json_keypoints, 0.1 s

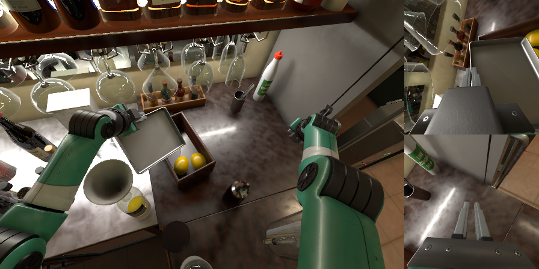R 458 -637 227, 39 -37 -84, -85 -49 -18, 12. L 589 -105 285, 59 -33 -74, -80 -34 -49, 3. Base. Camera 194 -167 805, 48 -19 -86, -24 -97 8
{"right": {"points": [410.9, -592.0, 328.1, 471.6, -628.7, 230.0, 444.1, -644.5, 224.2]}, "left": {"points": [518.2, -65.7, 373.6, 579.9, -109.0, 279.6, 598.0, -101.3, 290.6]}, "base": [0.0, 0.0, 0.000]}

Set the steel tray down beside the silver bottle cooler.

{"right": {"points": [411.0, -592.0, 328.1, 471.6, -628.8, 230.0, 444.2, -644.6, 224.2]}, "left": {"points": [528.5, -17.5, 356.9, 589.0, -66.6, 265.0, 604.4, -55.0, 271.2]}, "base": [-0.2, 0.0, 0.000]}
